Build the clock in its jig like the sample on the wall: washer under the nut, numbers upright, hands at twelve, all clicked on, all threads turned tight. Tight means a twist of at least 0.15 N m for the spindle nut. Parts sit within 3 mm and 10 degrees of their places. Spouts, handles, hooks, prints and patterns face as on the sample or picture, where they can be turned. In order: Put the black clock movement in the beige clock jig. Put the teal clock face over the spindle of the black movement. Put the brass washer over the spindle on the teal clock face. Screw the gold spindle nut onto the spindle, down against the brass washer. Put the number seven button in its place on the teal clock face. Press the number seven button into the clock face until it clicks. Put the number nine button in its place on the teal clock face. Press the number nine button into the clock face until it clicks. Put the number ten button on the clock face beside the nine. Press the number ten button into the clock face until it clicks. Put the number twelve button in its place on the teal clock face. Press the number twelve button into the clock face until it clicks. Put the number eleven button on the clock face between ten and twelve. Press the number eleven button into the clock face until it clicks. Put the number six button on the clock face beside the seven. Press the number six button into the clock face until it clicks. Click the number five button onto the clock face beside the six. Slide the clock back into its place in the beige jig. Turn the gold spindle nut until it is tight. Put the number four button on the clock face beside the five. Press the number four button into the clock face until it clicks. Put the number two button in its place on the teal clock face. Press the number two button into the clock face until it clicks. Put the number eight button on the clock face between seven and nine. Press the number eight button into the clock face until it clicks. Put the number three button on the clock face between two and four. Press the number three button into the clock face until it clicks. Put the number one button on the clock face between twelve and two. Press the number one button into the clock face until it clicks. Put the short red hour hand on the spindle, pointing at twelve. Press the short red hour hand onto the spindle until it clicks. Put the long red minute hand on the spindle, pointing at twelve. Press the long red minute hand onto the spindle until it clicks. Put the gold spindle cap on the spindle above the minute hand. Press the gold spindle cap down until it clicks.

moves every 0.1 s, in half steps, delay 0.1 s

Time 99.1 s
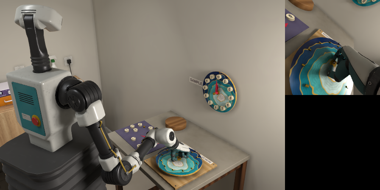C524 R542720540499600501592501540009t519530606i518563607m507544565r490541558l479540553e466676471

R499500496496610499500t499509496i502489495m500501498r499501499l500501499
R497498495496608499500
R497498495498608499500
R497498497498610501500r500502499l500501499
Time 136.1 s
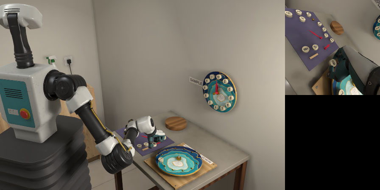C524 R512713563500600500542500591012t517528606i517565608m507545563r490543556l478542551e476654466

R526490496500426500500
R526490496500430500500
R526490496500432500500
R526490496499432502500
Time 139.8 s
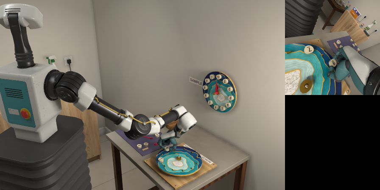C524 R528719559500600500410500543012t517528606i517565608m507545563r490543556l478542551e490649509

hold
hold
R496496499t502508497i502490496
R496494499t501503499i501497499
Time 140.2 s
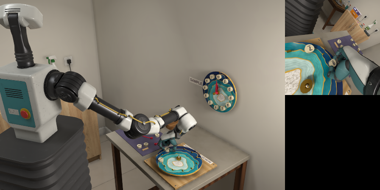C524 R528720559500600500410500543012t517528606i517565608m507545563r490543556l478542551e490649509

R496492499t500499500i500501500
R496490499t499497500i499503500
R496486499t499494500i499505500
R496484499t499492501i499508499m500499505r500498504l501498502
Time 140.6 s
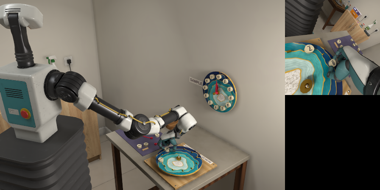C524 R528719560500600500410500543015t517526607i517567608m507545563r490543556l478542551e490649508

R492484500t499495499i499506499m500500506l501497503
R484486504t500499499i500503499m500500506r500498507l501498505
R474490509t500501499m500500506r500500504
R467494511r500500503l500500503
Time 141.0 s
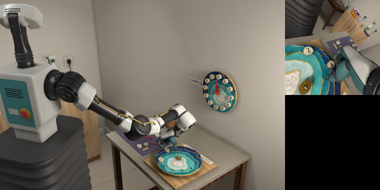C524 R527717560500600500410500543024t517520606i517573607m507545569r490541561l479539555e490650505

R474498509m500499504r500500502
R484500504r500500502l500500502
R493508502r500500502
R496516501r500500502l501500502
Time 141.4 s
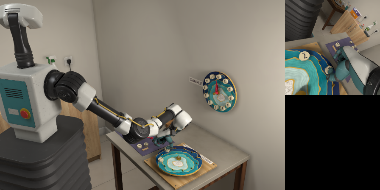C524 R523717562500600500410500543022t517521606i517573607m507544574r490541564l478539558e488651504

R496522499
R494528498r500499501
R494528500t499499502r500499501
Rt499498503
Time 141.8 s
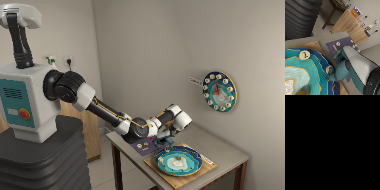C524 R523718562502600500410502543020t517523604i517573607m507544574r490541566l479539559e488651505

hold
R491526501t499496504
hold
R491518501t499495505
R492502500t498495505
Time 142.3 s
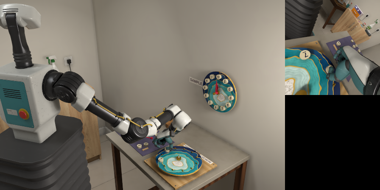C524 R523718562503600500410503543021t517523604i517573607m507544574r490540566l479539559e488651505

R494490500t498495505
R496482501
R493476504
R487474509t500499500
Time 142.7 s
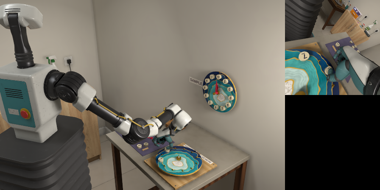C524 R523716562500600500410500543025t515518609i517573607m507544574r490540566l479539559e489651502

R472480523502504501500t501502498
R454492542500508500500t501503497
R438506560500510500500
R428514572500512500500
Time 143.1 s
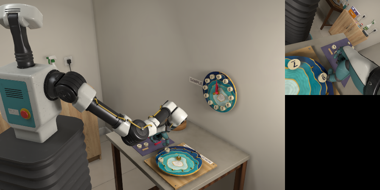C524 R515714570500600500412500547023t516520607i517573607m507544574r490540566l479539559e486654503

R427516574500512500500
R431514569500510500500
R446514555500508500500
R464516537500506500500
